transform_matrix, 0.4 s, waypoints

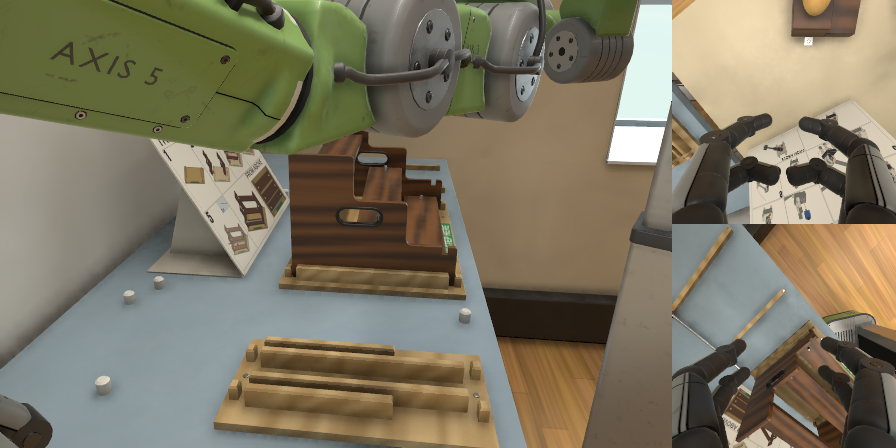R 485 -428 297, 0 0 -100, -98 21 0, 82, tips 18 -49 146, 18 49 147, -18 49 147, -18 -49 147. L 76 739 243, 0 0 -100, 1 100 0, 28, tips 18 23 139, 18 -21 146, -18 -11 109, -18 11 108. Base. Camera -117 735 458, 56 -74 -38, -79 -61 0
right matrix: -0.210 -0.978 0.000 0.485 -0.978 0.210 -0.002 -0.428 0.002 -0.001 -1.000 0.297; gripper: 0.082; thumb: 0.018 -0.049 0.146; index: 0.018 0.049 0.147; middle: -0.018 0.049 0.147; ring: -0.018 -0.049 0.147
left matrix: -1.000 0.010 -0.003 0.076 0.010 1.000 -0.005 0.739 0.003 -0.005 -1.000 0.243; gripper: 0.028; thumb: 0.018 0.023 0.139; index: 0.018 -0.021 0.146; middle: -0.018 -0.011 0.109; ring: -0.018 0.011 0.108
base: 0.000 0.000 0.000

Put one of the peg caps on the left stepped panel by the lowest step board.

right matrix: -0.210 -0.978 -0.001 0.486 -0.978 0.210 0.000 -0.430 0.001 0.000 -1.000 0.296; thumb: 0.018 -0.050 0.146; middle: -0.018 0.048 0.147; ring: -0.018 -0.050 0.147
left matrix: -0.891 0.436 -0.129 0.184 0.416 0.896 0.153 0.645 0.182 0.083 -0.980 0.240; thumb: 0.018 0.023 0.140; index: 0.018 -0.021 0.147; middle: -0.018 -0.012 0.108; ring: -0.018 0.011 0.109
